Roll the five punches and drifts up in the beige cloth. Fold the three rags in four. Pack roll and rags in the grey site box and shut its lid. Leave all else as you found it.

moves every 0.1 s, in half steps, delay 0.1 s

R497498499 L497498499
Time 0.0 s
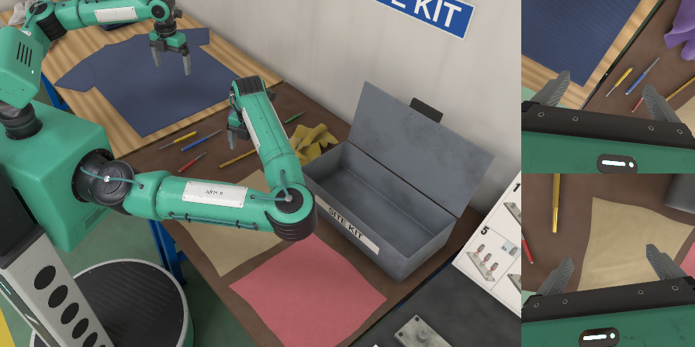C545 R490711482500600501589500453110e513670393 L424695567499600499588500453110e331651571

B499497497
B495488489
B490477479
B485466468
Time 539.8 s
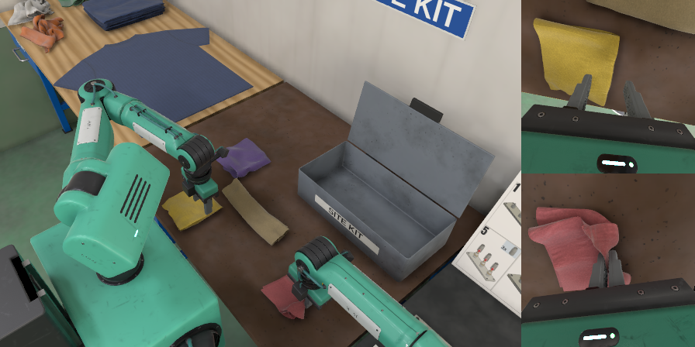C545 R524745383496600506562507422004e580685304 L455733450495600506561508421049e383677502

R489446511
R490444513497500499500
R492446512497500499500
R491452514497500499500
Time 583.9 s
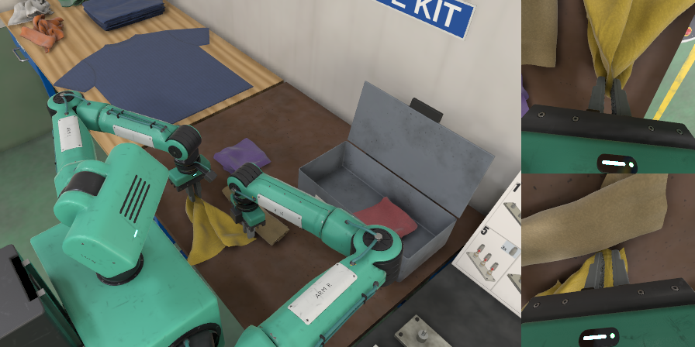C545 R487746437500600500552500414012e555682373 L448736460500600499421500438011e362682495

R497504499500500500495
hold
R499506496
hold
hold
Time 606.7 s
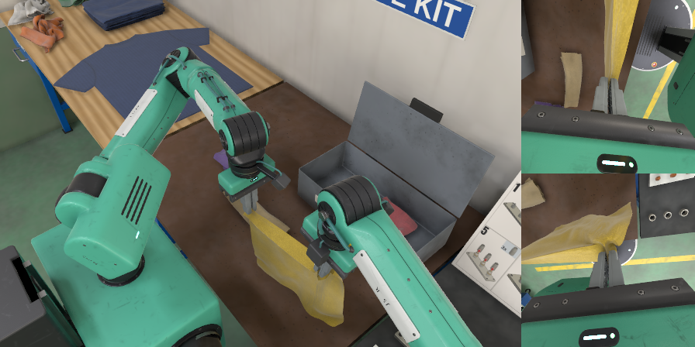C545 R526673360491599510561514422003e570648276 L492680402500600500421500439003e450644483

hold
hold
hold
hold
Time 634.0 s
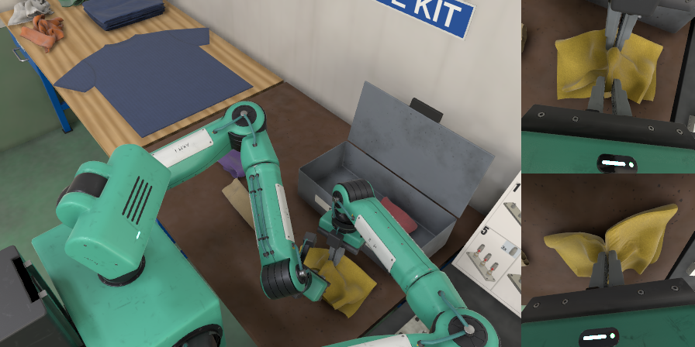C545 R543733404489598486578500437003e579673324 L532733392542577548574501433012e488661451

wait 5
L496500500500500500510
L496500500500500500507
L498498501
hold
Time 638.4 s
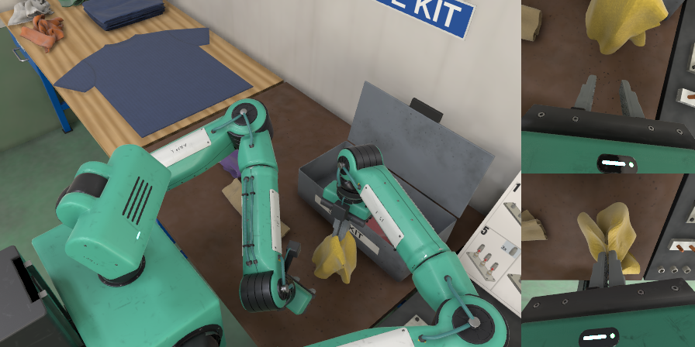C545 R543706404489598486578500437003e577660324 L522724380542577548574501433036e490652441

hold
hold
hold
hold
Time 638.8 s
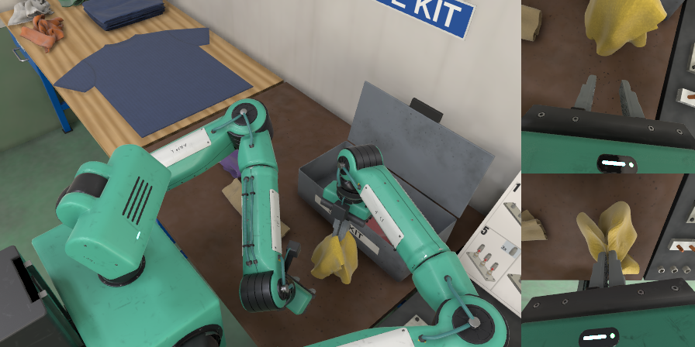C545 R543707404489598486578500437003e577660324 L522724380542577548574501433036e490652441

hold
hold
hold
hold
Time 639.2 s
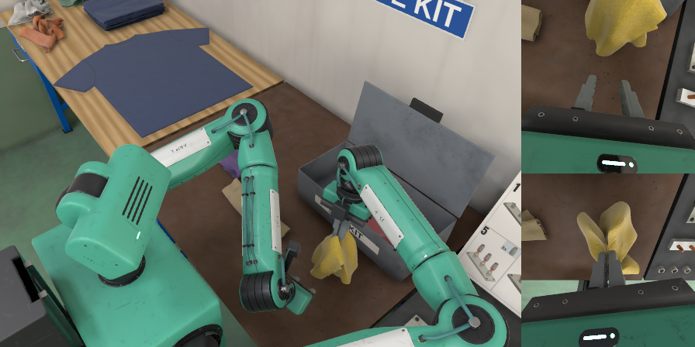C545 R543707404489598486578500437003e577660324 L522724380542577548574501433036e490652441

hold
hold
hold
hold
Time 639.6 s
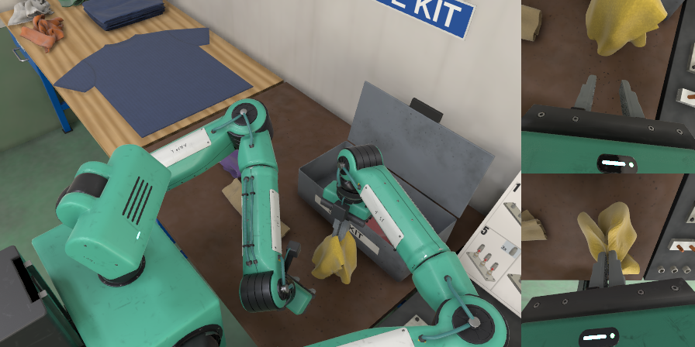C545 R543707404489598486578500437003e577660324 L522724380542577548574501433036e490652441

hold
hold
hold
hold
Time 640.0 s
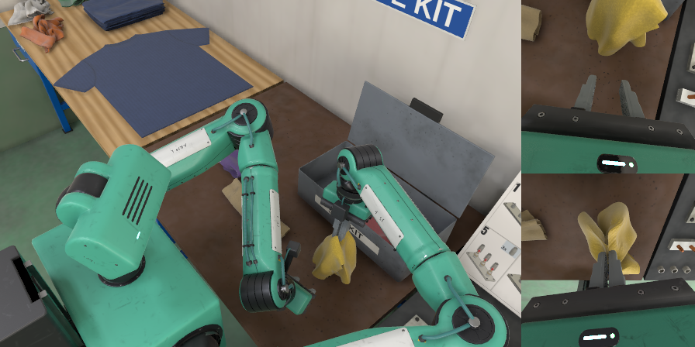C545 R543707404489598486578500437003e577660324 L522724380542577548574501433036e490652441

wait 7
R498498501500502500500
R498498501499506498500 L496498500499500498503
R496498501501510497500
R496498501501514497500 L494498502500502500504
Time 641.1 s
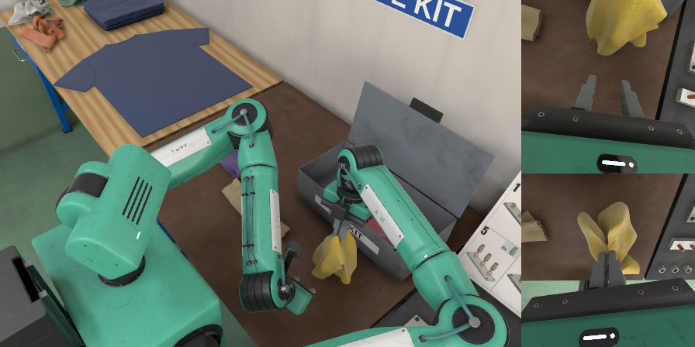C545 R543707404489598486576500435003e577660324 L522724380542577548574501433039e490652441

R498498501499518498500 L494498502502504499500
R499496503499520498500 L494498502501504497506
R499496503501524497500 L494498502
R498498501500528496500 L493498503500502500505
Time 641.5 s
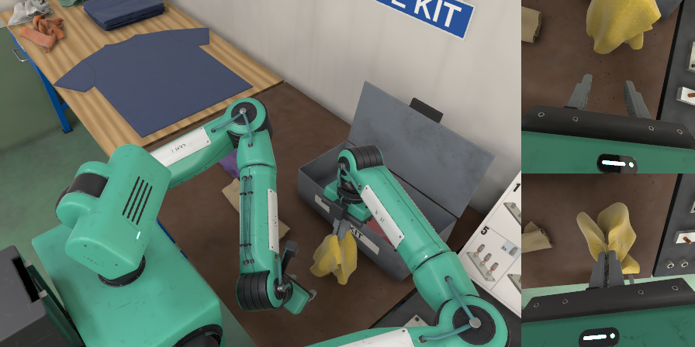C545 R543706405489599488567499426003e577660323 L521724380544576547573501431049e490652442

R499498503500530496500e499490496 L492498501500504500500
R499496503499530498500 L492498501501504497507
R499496503499532498500 L493498503501504497500
R499496503501534497500 L493498503500506500506
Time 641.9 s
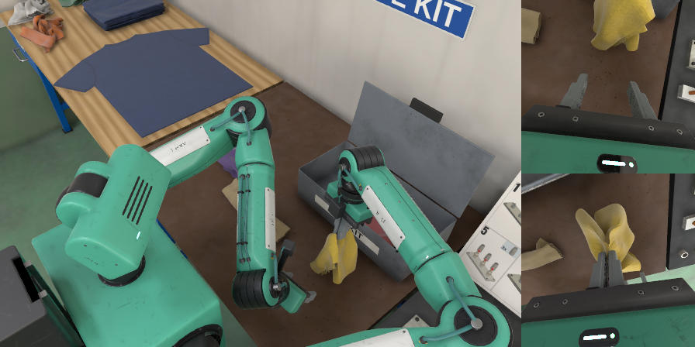C545 R543706405488599491546497411003e577658321 L520724381546576546571500429061e489651443

R499496503501534497500 L491498504500504500500
R499496503499534498500 L491498504501504497506
R497498503499532498500 L493498503501504497500
R499498503501532497500 L492498501501504497505
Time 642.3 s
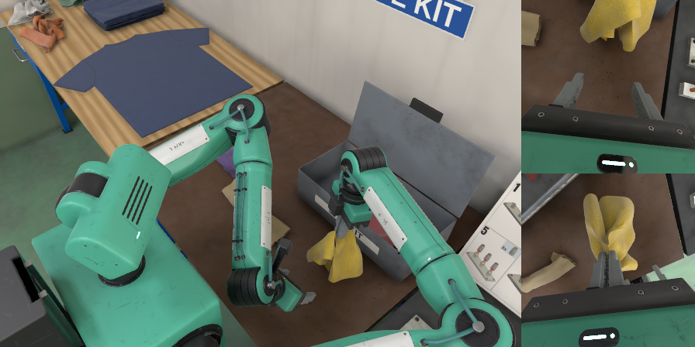C545 R543706406488599494521497402003e577657320 L519724381548575545568500427073e488651444

R499496503499530498500e499490496 L492498501502504499500
R499496503499528498500 L493498503500504500504
R497498503500524500500 L493498503499504498500
R499498503500522500500 L493500503501502497503
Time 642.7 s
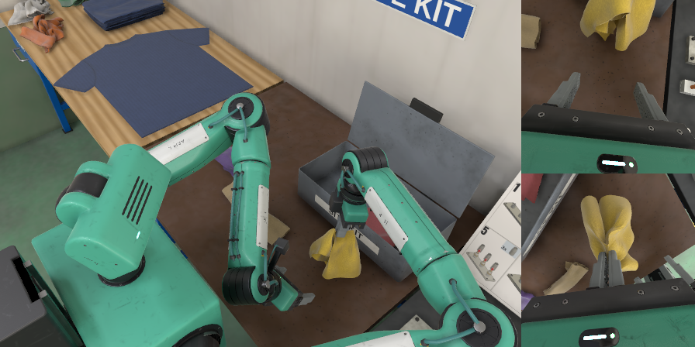C545 R544706406488599497499497400003e577655319 L518724382550575544566500425082e488650445

R498496501500520500500 L494498502502502499500
R498496501500516500500 L496498500500502500500
R498498501499510498500
R498498501499506498500
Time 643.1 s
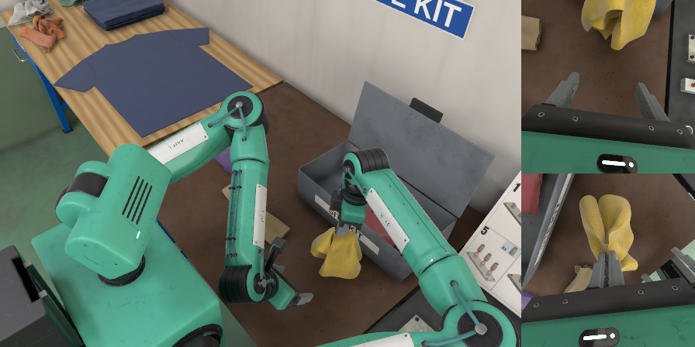C545 R544705406487599499486497401003e577655318 L517724382551574543565500424085e488650445

hold
hold
hold
hold
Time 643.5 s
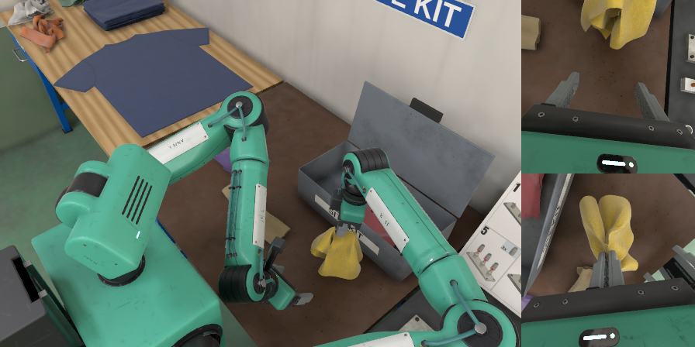C545 R544705407488599499483496401003e577655318 L517724382551574543565500424085e488650445

hold
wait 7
R496504501500498500500
R496510501500492500500
R498518501500488500500
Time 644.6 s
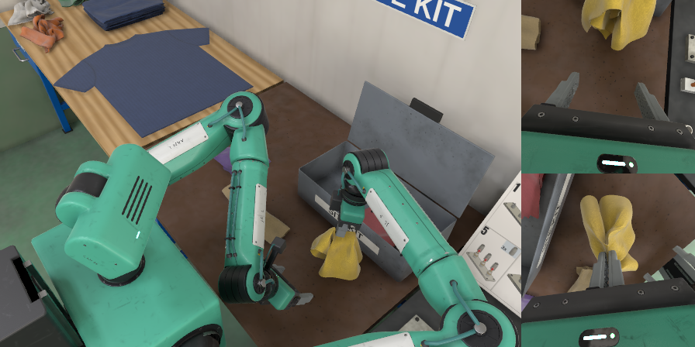C545 R544706407488599498485497401003e577655318 L517724382551574543565500424085e488650445

R501524502501484502500
R501524502501484502500
R501522502500484500500
R500520504498482501500 L496498501
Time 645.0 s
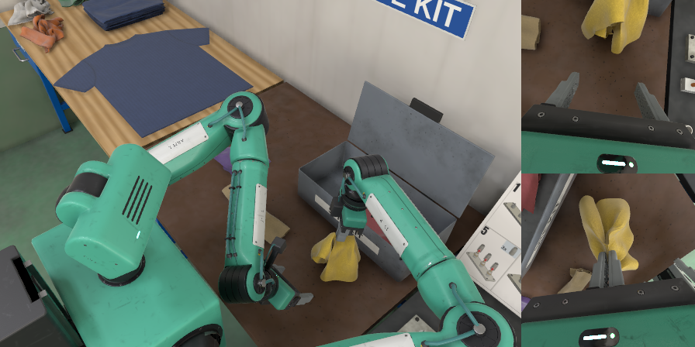C545 R545712407487599497497497400003e577658319 L517724382551574543565500424085e488650445

R502522506499482503500e500508511
R505522507499482503500e500510511
R507522506498482501500
R505522507501482502500
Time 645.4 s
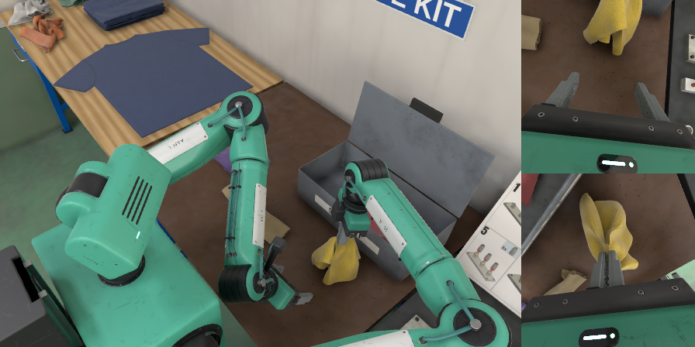C545 R546718408486599494513495401003e578662322 L517724382551574543565500424085e487650445

R505520507501482502500
R504516505499484503500
R504514505498486501500
R501510504500490500500
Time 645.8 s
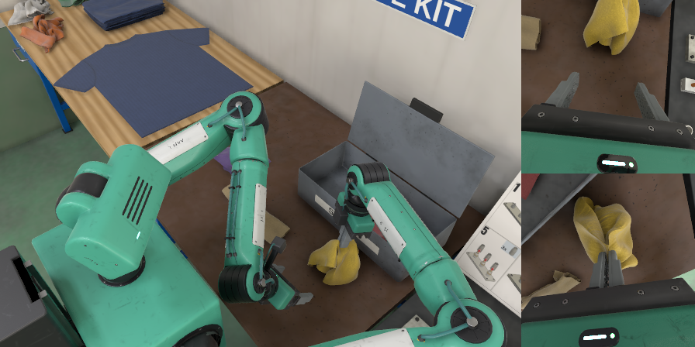C545 R547721410485599492524496403003e578664323 L517724382551574543565500424085e487650445

R501506502500494500500
hold
R498498501
hold
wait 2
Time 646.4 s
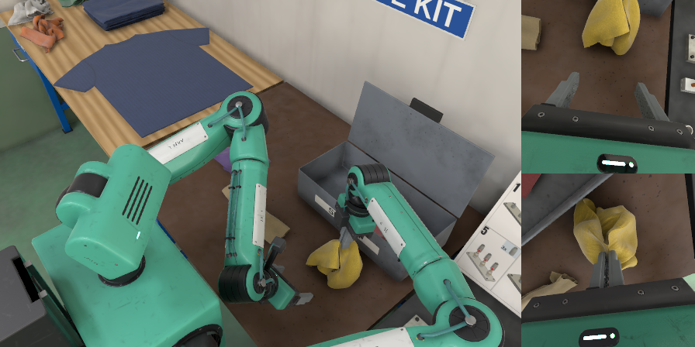C545 R548723410485599491528495404003e578665324 L517724382551574543565500424085e487650445

hold
R496486500500498500500 L495494509499504503500
R497472499502496499500 L492490518498510505503
R497454499503496497500 L488484529494516507500
R496440495503494497500 L486480540493520509500
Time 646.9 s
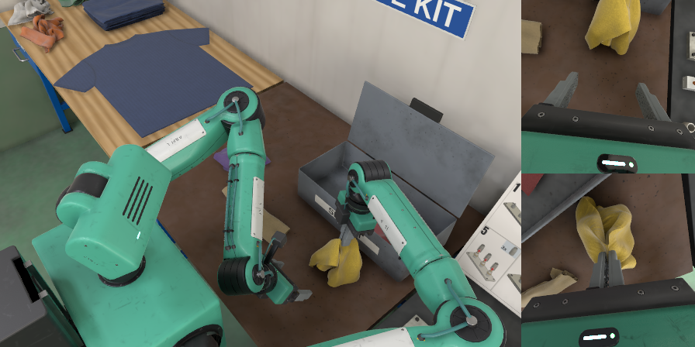C545 R548717410486599492530496405003e577663324 L516722386551577538559500419088e483649453

R496432495505490496500 L485476549492526512500
R496430495505490496500e494466491 L484476552492530512503e416494598
R495440493503490497500e493468494 L485480549490530508500e413500590
R495448493503488497500 L490482545490528506500
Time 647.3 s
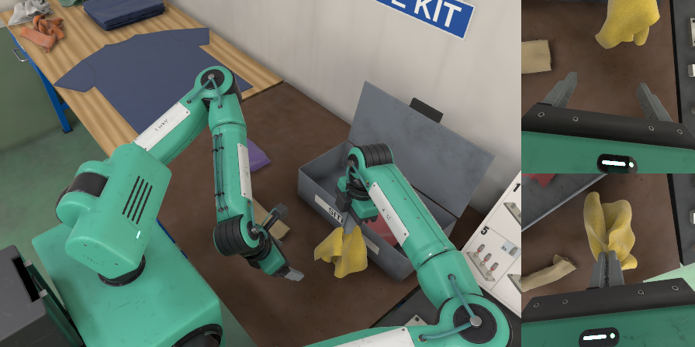C545 R548704409489599494536498407003e577658322 L513718396551583524543499410091e471648468

R497460493504484499500 L493484542491528504500
R497468493504482499500 L496486540492528501504
R496470491506478498500 L499490541491528499500
R494472490506474498500 L499490541490528497500
